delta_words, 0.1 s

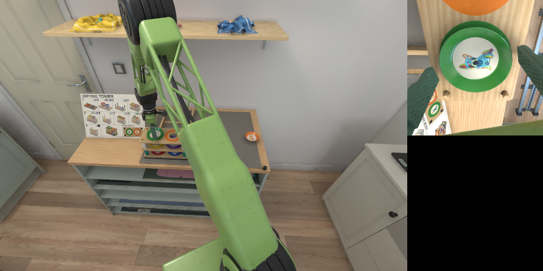R -285 732 799, 0 100 0, 20 0 -98, 104. Base. Camera 921, 0 69 72, 100 0 0

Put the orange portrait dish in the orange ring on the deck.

R right 18 up 12 away 7 tipaway 0 B500500500
